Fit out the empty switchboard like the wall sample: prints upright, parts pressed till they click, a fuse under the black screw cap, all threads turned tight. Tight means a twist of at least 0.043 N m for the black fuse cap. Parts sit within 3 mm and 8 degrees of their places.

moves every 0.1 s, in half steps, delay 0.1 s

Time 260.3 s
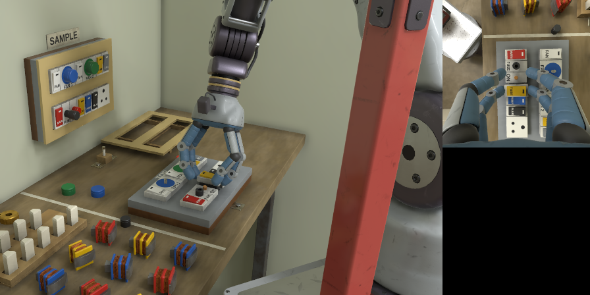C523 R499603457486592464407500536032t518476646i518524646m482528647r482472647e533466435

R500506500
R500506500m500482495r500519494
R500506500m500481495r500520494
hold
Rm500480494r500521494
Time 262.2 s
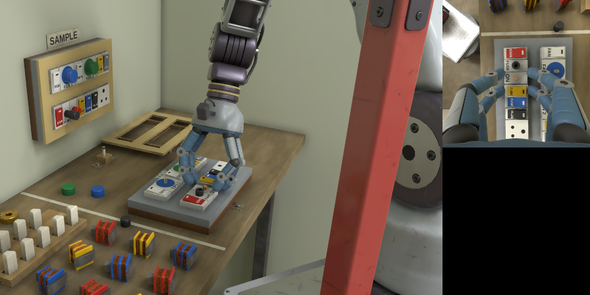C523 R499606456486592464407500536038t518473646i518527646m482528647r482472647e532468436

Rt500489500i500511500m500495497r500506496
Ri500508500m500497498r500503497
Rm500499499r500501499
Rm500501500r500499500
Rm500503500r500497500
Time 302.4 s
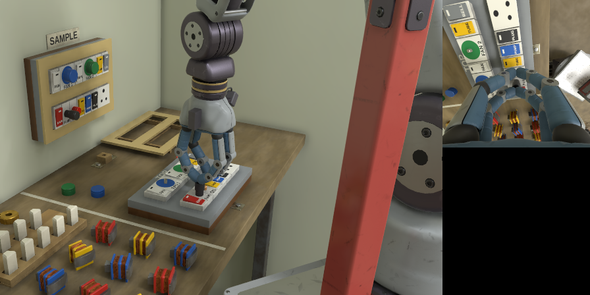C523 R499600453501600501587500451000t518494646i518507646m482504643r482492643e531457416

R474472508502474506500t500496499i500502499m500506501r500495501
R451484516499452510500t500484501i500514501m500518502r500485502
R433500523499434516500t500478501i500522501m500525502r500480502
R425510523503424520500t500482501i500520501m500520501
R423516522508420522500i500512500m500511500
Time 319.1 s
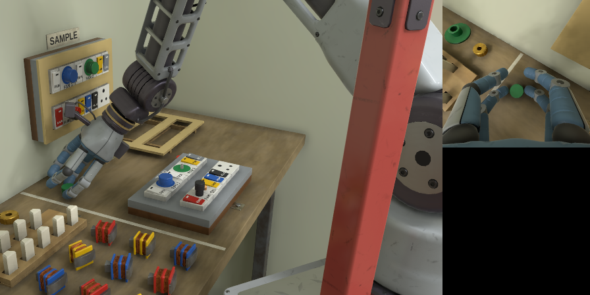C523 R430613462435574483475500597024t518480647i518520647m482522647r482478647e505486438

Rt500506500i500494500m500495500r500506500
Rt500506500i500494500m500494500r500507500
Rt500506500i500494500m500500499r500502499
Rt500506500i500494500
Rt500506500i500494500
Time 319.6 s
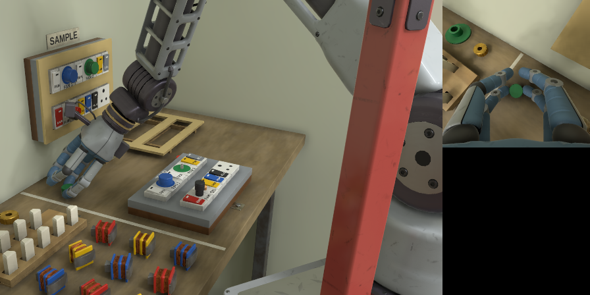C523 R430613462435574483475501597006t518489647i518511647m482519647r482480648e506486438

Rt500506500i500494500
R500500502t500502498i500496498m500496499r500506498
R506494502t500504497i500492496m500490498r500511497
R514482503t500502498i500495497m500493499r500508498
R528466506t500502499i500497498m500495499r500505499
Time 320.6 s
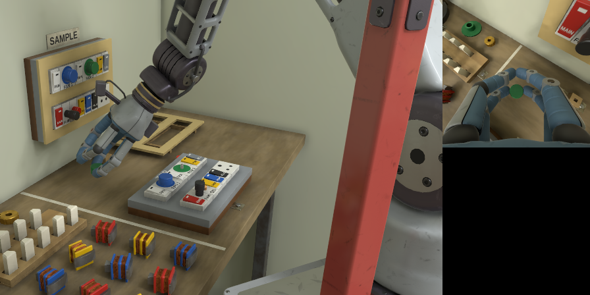C523 R446603466436574481471499596000t518493646i518507646m482519647r482481647e516477438

R610480520500486500500
R610482520500486500500
R610484520498484500500
R604486521498486498500
R581494516498488498500
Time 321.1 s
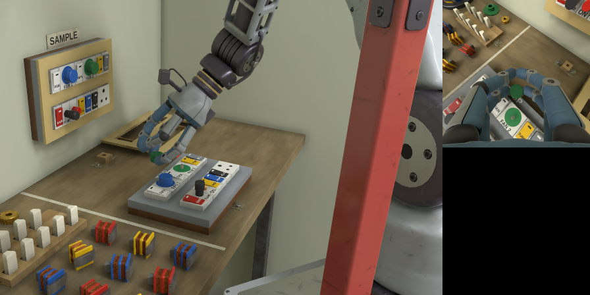C523 R475598472438574473460499591000t518493646i518507646m482519647r482481647e533472442

R555504510500492498500
R527514508
R508512501
R500508500
hold
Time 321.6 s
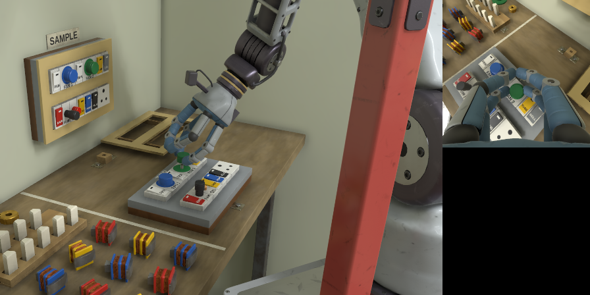C523 R485599474440574470456500590000t518493646i518507646m482519647r482481647e540472446

hold
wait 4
R498504500
R496506500
R496508500
R498508500
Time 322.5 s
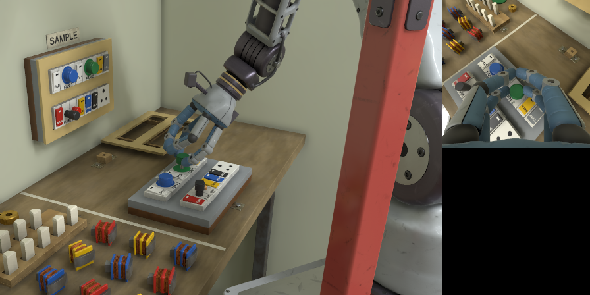C523 R484600474440574470455500590000t518493646i518507646m482519647r482481647e539473446

R500510502
R500510502
R500510500
R500510500r500506498
hold
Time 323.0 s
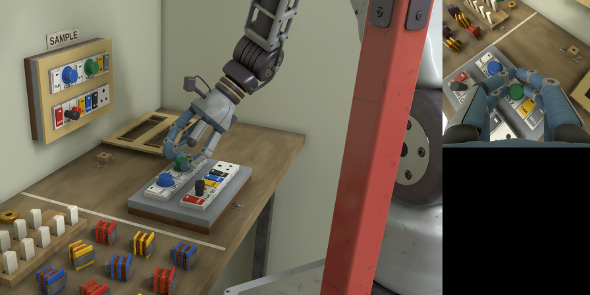C523 R484602474440574470455500590000t518493646i518507646m482519647r482481647e539474447

R500502500
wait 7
Rt500501499
Rt500496500i500503500m500499499r500502499
Rt500486501i500514501m500505500r500496500
R500500502t500481501i500520501m500508500r500492500
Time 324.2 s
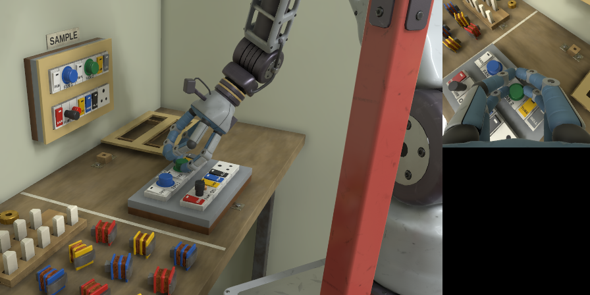C523 R484603474440574470456500590000t518492646i518507646m482519647r482481647e538475448

Rt500484500i500518500m500508500r500491500
Ri500511500r500494500
Rt500497500
hold
hold
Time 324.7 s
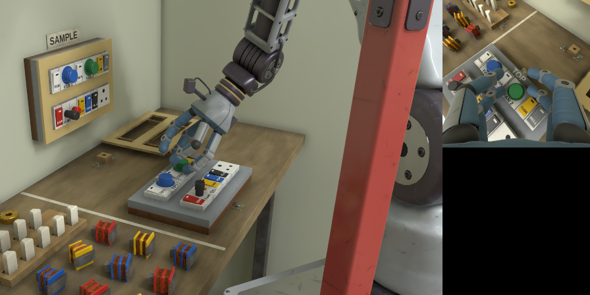C523 R484603474440574470456500590039t518472647i518528647m482528646r482472647e538475448

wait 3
R496494498505500486500
R494490496512500471500t500502500i500498500m500499500r500502500
R492484495518498465500t500505500i500495500m500495500r500505500
R494488496518500465500t500505500
R494488496518500465500t500505500i500495500m500495500r500505500
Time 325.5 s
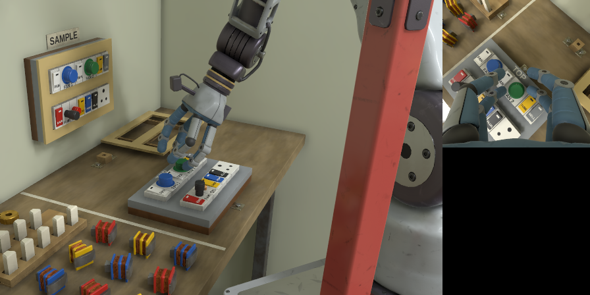C523 R483601474456587477455500589033t518476647i518525647m482526646r482475647e535470441

R494490496516500467500t500505500i500495500m500495500r500505500
R494492498511500479500t500505500i500495500m500495500r500505500
Rt500505500i500495500m500495500r500505500
Rt500505500i500495500m500495500r500505500
Rt500505500i500495500m500495500r500505500
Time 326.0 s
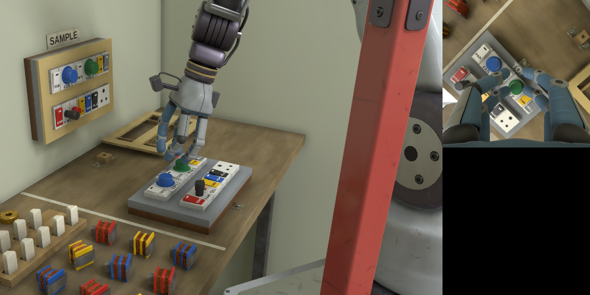C523 R483600473473595486455500589018t518483647i518518647m482518646r482482647e531466433

Rt500505500i500495500m500495500r500505500
Rt500505500i500495500m500495500r500505500
Rt500505500i500495500m500495500r500505500
Rt500505500i500495500m500495500r500505500
Rt500505500i500495500m500495500r500505500
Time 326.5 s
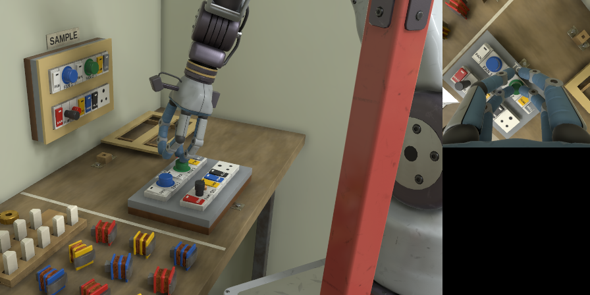C523 R483600473472595486455500589003t518491647i518511647m482511647r482489647e531466433

Rt500504500i500495500m500495500r500505500
R500506500i500495500m500495500r500505500
R500514500t500510495i500486493m500487493r500514493
R500520500t500506498i500492497m500494497r500507497
R500524500t500505498i500494497m500495498r500505498
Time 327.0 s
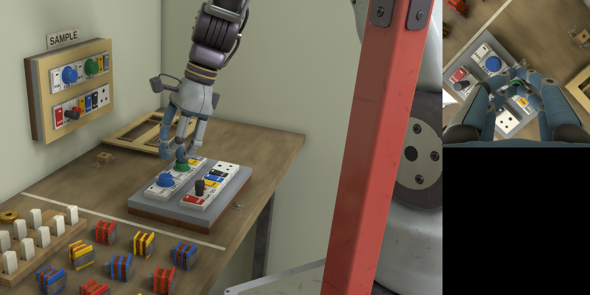C523 R483601473472595486455500589000t518495647i518507647m482506646r482495646e531466433

R500530498t500504498m500496499r500504499
R498534498r500503500
R500534498i500494497m500497500
Rt500503498r500503500
hold
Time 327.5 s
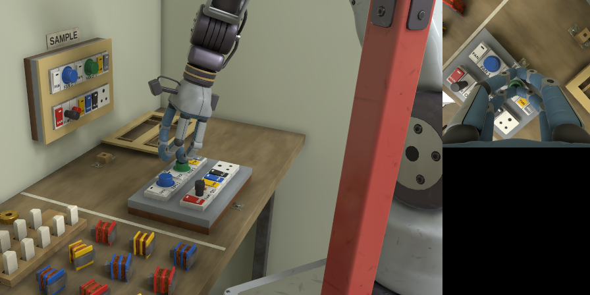C523 R483601474473596487455499590000t518495647i518507647m482506644r482494644e530467433

Ri500495498m500498501
R500530496r500503501
R502520496m500499501
R502506496
R502484498498494502500m500499501r500502501
R502466500502486500500t500503498i500496498m500499500r500501500
R500464504512462493500t500497499i500501499m500503500r500497500
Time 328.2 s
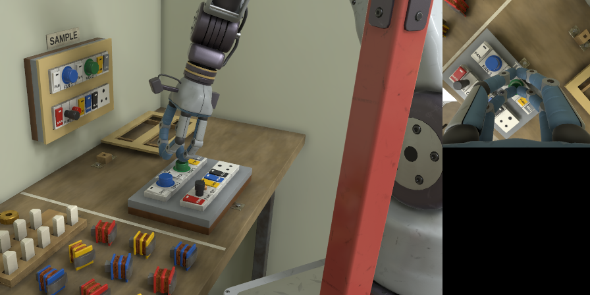C523 R483599473474596486453500588000t518495646i518507647m482507645r482494645e530466433

R500478506519438487500t500488500i500511500m500512501r500487501
R501490510521418480500t500482500i500517500m500518501r500481501
R503496512523410478500t500485501m500515501
R503502514521408478500r500492500
R507504514521408478500t500498500m500503500
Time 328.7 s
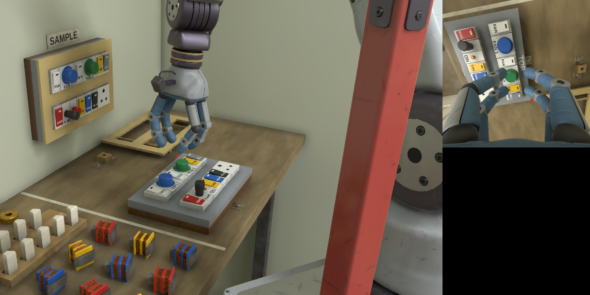C523 R484595476494600493410498543029t518477646i518522646m482524646r482476646e528464428

R509506517519406479500m500500501
R509506517514406477500m500499500
R508506524512406475500r500501500
R508506524512406475500i500499500
R508506526510406473500t500501500m500499500
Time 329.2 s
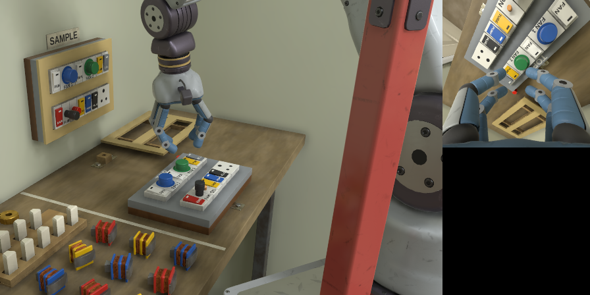C523 R487597481513599511409516461032t518476646i518524646m482524647r482476646e522466427

R508506528510406473500
R506506530508406471500
R506504530506406470500
R502504532506406468500
R500504532506408468500
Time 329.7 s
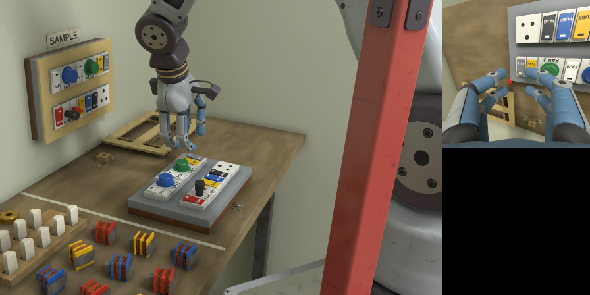C523 R489598490519593532475536410030t518477646i518523646m482523647r482476646e519467426

R498506532506408466500
R496506532506408466500
R494506532505406464500
R492506531505408462500
R490508529505408460500
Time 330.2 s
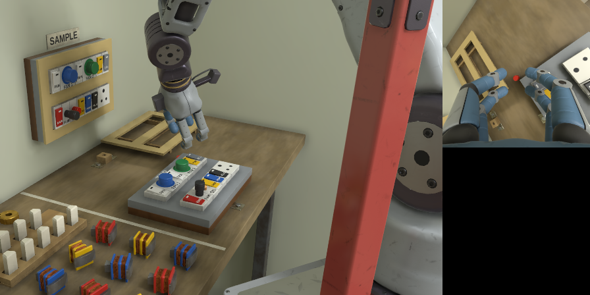C523 R487599499512586550560534428030t518477646i518523646m482523647r482476646e518469427

R488512529507410459500
R488516527507410459500
R488518523507416461500
R491516517506436472500
R495516510503460482500
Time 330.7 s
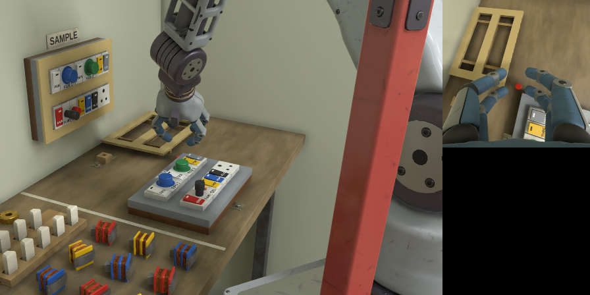C523 R484603506499580559600505495030t518477646i518523646m482523647r482476646e518471431

R496508504501480492500
hold
hold
hold
R504516504504494500500
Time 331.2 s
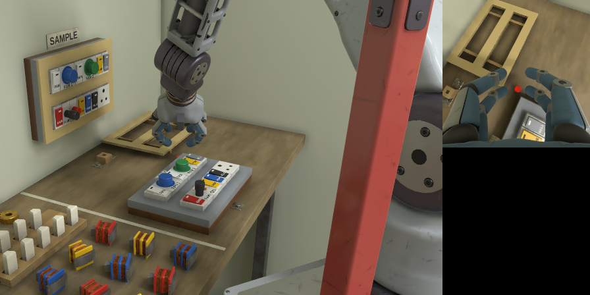C523 R483604506495580560600500508030t518477646i518523646m482523647r482476646e517473433

R506532506508488499500
R506542504506490502500
R500536502502494502500t500501500i500499500m500498500
R500526500t500504500i500496500m500495500r500504500
R500516500m500495500
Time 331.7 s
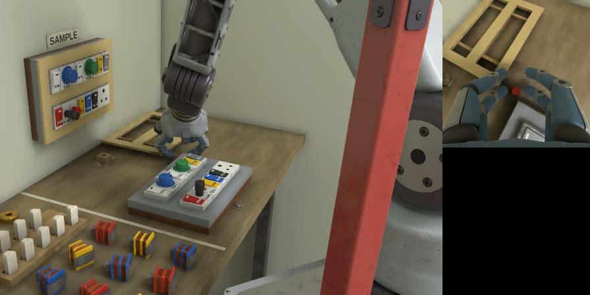C523 R484612507491578562599500515029t518478646i518523646m482523647r482476646e516477437

R500508500t500504500i500496500m500495500
Rt500504500i500496500m500495500r500504500
R500500500t500504500i500496500m500495500
Rt500504501i500496501m500495500r500504501
Rt500504500i500496500m500495499r500504500
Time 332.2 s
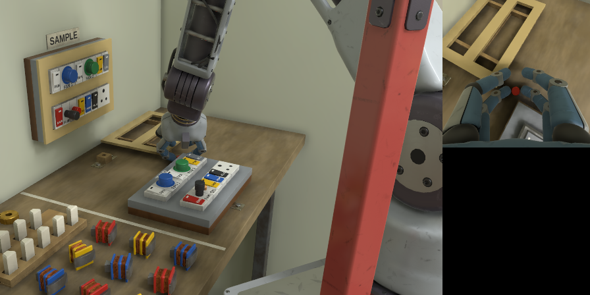C523 R484613507490578562599500515016t518484646i518517646m482515647r482482646e515479438

Rt500505500i500495500m500495500r500504500
Rt500505500i500494500m500499500r500501500
Rt500505500i500495500
Rt500505500i500495500
R500498500t500505500i500494500
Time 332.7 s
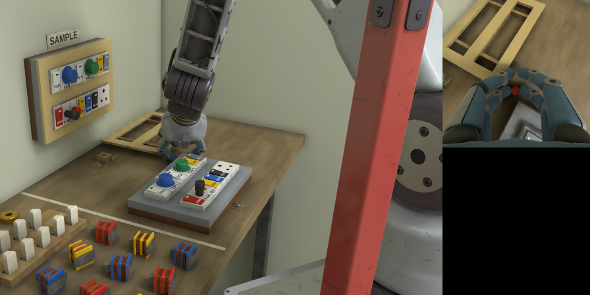C523 R484613507490578562599500515002t518492647i518510647m482513647r482483647e515479438

R500490500t500501500i500497499m500496499r500504499
R500476498t500503498i500493497m500491497r500509497
R501456492500502500500t500502498i500495497m500492497r500508497
R505442480i500497498m500494498r500506498
R513442453498506502500
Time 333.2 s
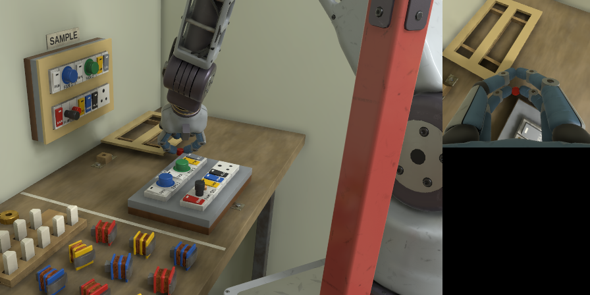C523 R484607506491578562599500514000t518494646i518506646m482512647r482484647e517475435

R521452424498510502500t500502499
R527464404498512500500
R529476396498512500500
R530482392498514500500
R530488390500514500500
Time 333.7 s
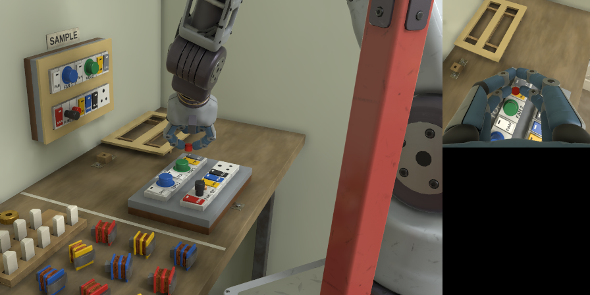C523 R490597485495578562600502506000t518494646i518507646m482512647r482484647e522463420

R530494390500514498500
R529504396500512498500
R522514416502510498500
R516522441502508498500
R508522469
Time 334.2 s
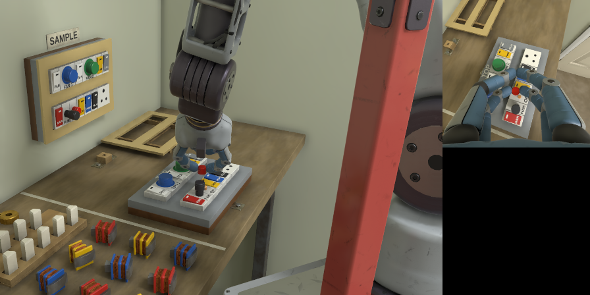C523 R498597460502578563600501495000t518494646i518507646m482512647r482484647e521458406

R503516490
R500510500
hold
hold
hold
R502502504
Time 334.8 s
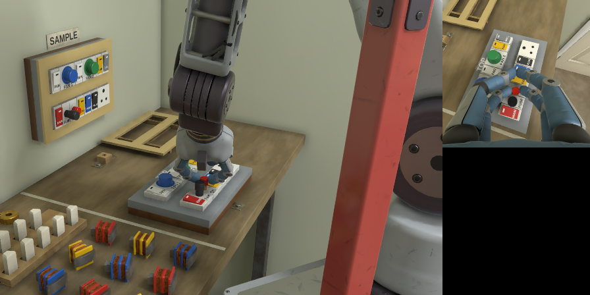C523 R499600457504578563600500494000t518494646i518507646m482512647r482484647e517460406

R503506508
R502508506
R502506502
R502506500
R500508500
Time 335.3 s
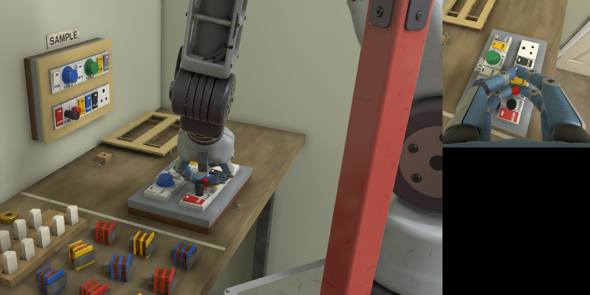C523 R499601458503578563600500494000t518494646i518507646m482512647r482484647e516460407

R500510500
R500510500
hold
hold
hold
Rt500500499i500499499m500496498r500504498
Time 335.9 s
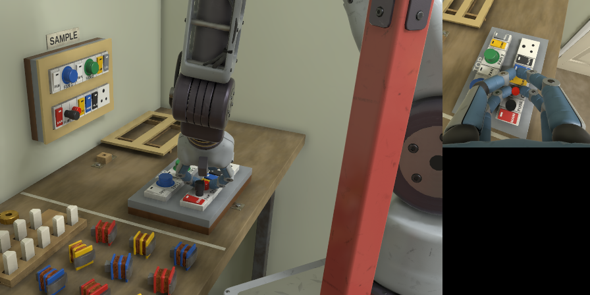C523 R499603458503578563600500494000t518494646i518507646m482512647r482484647e514462408

R500498502t500493500i500506500m500502499r500500499
Rt500486501i500513501m500508500r500495500
Rt500485501i500515501m500510500r500493500
Rm500509500
Rm500505500
hold
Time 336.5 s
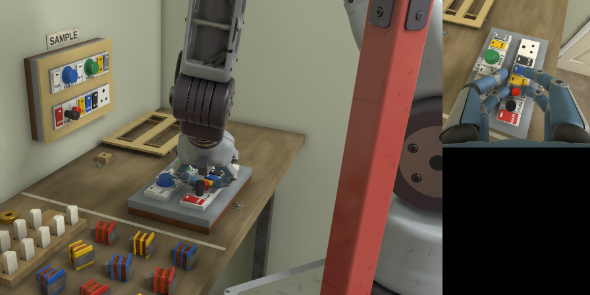C523 R499603458503578563600500494026t518478647i518521647m482521646r482478646e514462408

hold
R498494502488500499500
R498486504474500500500t500502500i500498500m500499500r500501500
R498482504468500502500t500505500i500495500m500495500r500504500
R498484504470500504500t500505500i500495500
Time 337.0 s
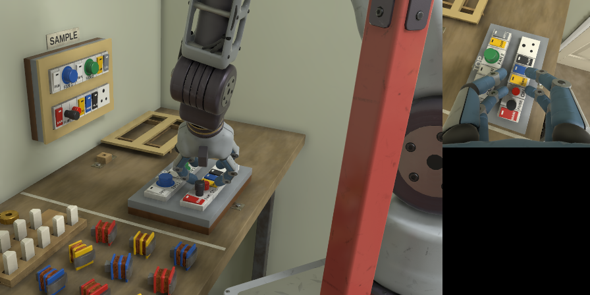C523 R499601458504584554600499494028t518478647i518522647m482523646r482477646e519459408

R496490504480500503500t500505500i500495500m500495500r500504500
Rt500505500i500495500m500495500r500504500
R500500500t500505500i500495500m500495500r500504500
Rt500505500i500495500m500495500r500504500
Rt500505500i500495500m500495500r500504500
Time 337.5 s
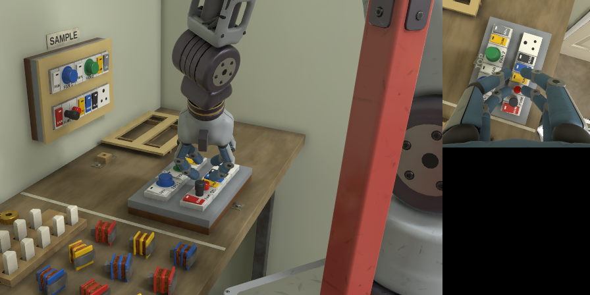C523 R499600459503590543600500494012t518486647i518514647m482515647r482484646e526456409

Rt500505500i500495500m500495500r500504500
Rt500505500i500494500m500495500r500504500
Rt500505500i500494500m500495500r500505500
R500508500t500504500i500495500m500495500r500505500
R500514500m500496500r500505500
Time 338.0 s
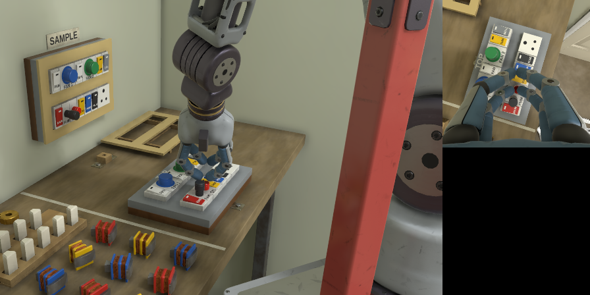C523 R499600459503590544600500494000t518493647i518507647m482508647r482490646e526456409

R500518502m500497500r500505500
R500522502t500503499i500495498m500499500r500503499
R500528502t500505497i500492496m500496498r500506497
R496530502t500505498m500497500
R496530500
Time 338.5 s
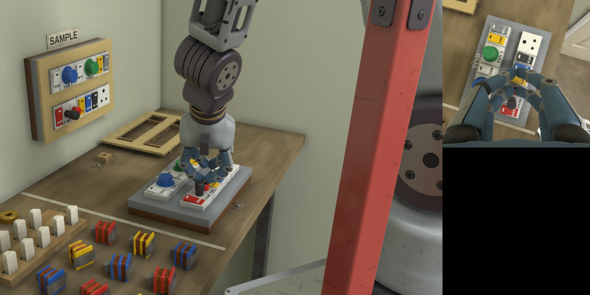C523 R500602459503590543600500494000t518494647i518506647m482505643r482489647e525457410

R496528500i500493497r500507498
Rt500504498
Ri500494497
R496524500
R496514498
R496500498502502500500t500503498
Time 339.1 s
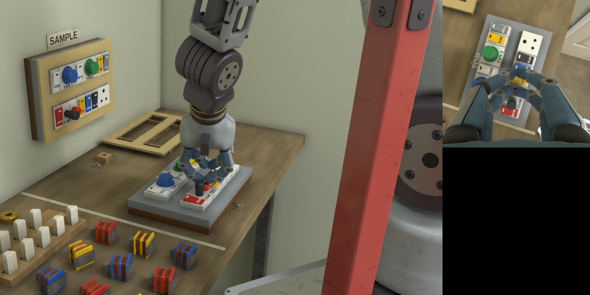C523 R500602459502590543600500494000t518494647i518506647m482505642r482489646e525457411

R494478502504510502500
R491458513506520506500t500502498i500495498m500498501r500506498
R484452535509546515500t500490502i500509502m500511503r500492502
R480462558512572523500t500465503i500534503m500535504r500468503
R475476572514590529500t500452500i500550500m500550501r500453500
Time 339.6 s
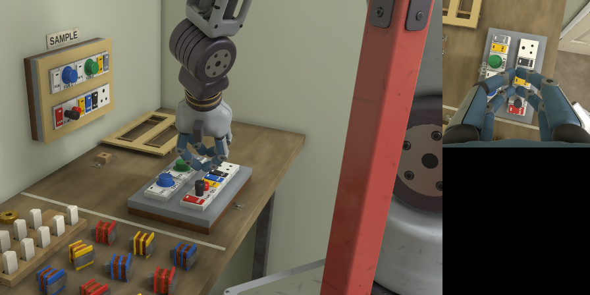C523 R498595462505589545597506478000t518492647i518507647m482507646r482491647e528455407

R471482576514596531500t500460498i500543498m500542498r500460498
R471492578514598533500t500479497r500476497
R474496580514596533500
R474502582512596533500i500503499
R472504582511596535500t500501500
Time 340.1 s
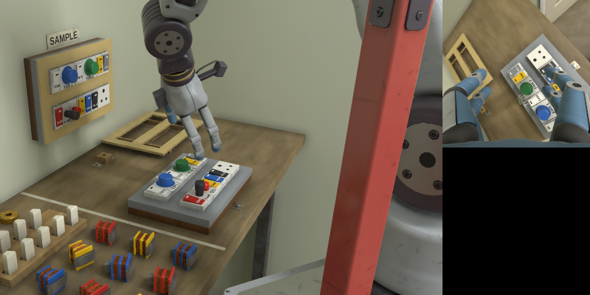C523 R491591481519587545544533416100t518442647i518558647m482557647r482443647e522461416

R474508582511596535500t500501500
R474508582508596533500
R474510584506596534500
R474512586506596534500
R476516586504596532500
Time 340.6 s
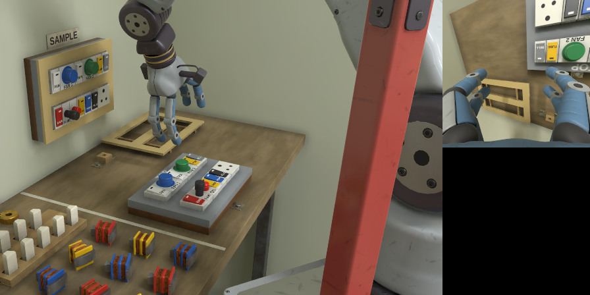C523 R485592500526591533463541417100t518442647i518558647m482558646r482442647e516472431

R476518586500594532500
R476524588498594534500
R476530588496592534500
R478538588492590535500
R480542582490584533500
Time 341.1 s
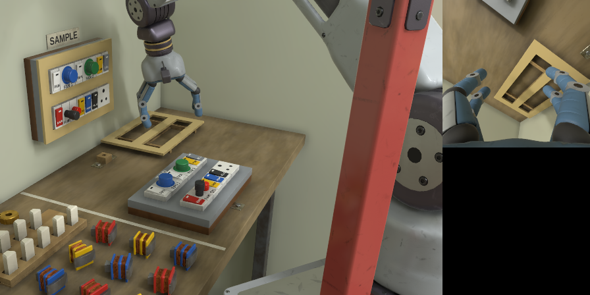C523 R477599524516598511402518487100t518442647i518558647m482558646r482442647e514491450

R484540563492564525500
R489532541495540516500
R495518518499518508500
hold
R500498500500500500500
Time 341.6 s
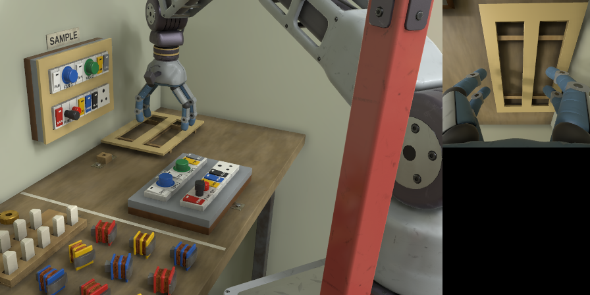C523 R472607537500600500406500535100t518442647i518558647m482558646r482442647e516508462

R500498500500500500500
R500500500
Rt500499500
Rt500492499i500507499m500507499r500493499
Rt500478494i500522495m500522495r500478495
Rt500465486i500535487m500535487r500465487
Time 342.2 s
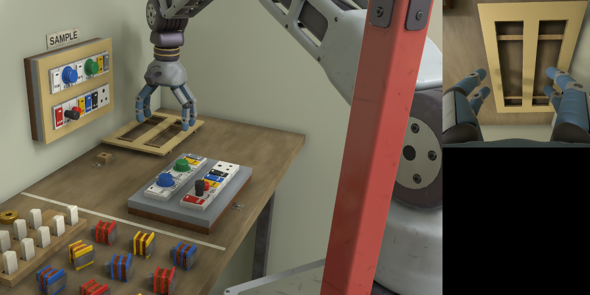C523 R472607537500600500406500535104t518440647i518560647m482559646r482441647e516508462

Rt500469484i500535483m500536483r500464483
Rt500480487i500523486
Rt500491492
Ri500504497
hold
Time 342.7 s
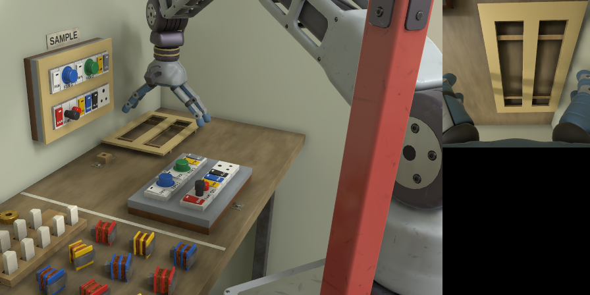C523 R472607537500600500406500535126t518400628i518600630m482601630r482399630e516508462

R500504500t500501502i500498502m500498502r500501501
R498520498t500504504i500495503m500495503r500505503
R498536494t500508505i500489508m500488508r500511508
R498540494t500500499i500500499m500500499r500500499
R498532496t500501500i500500499m500501499r500500499
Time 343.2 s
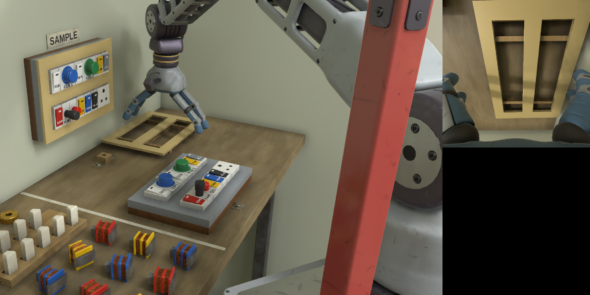C523 R472612536500600500406500535126t518405632i518595634m482594634r482405634e516509462

R500522498t500499500i500502498r500499498
R504514498
R510508495
R516504493r500498499
R518502493
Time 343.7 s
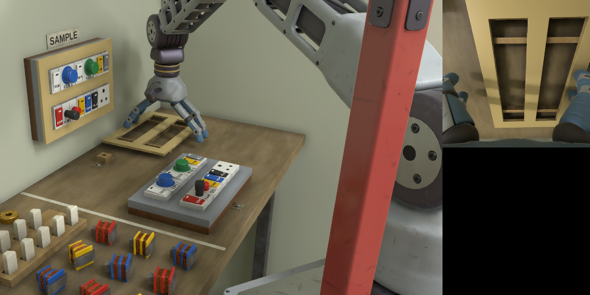C523 R473616536500600500406500535126t518404631i518597632m482597632r482406634e515511463

R518502495
R518502493
R518500493
R516500493
R514498495m500499501
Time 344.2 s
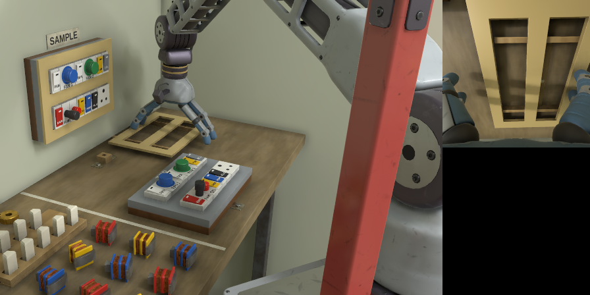C523 R478616534499600500406499535126t518404631i518597632m482597632r482404632e518507462

R508490495
R504482498
R500484500
hold
Rm500500499
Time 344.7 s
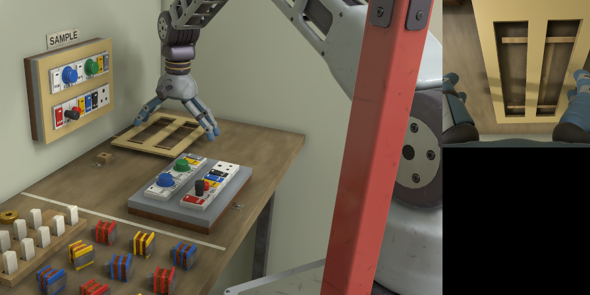C523 R479614533500600500406500535126t518404631i518596632m482596633r482404632e519504462

hold
R498500500
R484500505
R473502512m500502499
R465506515
R469510512
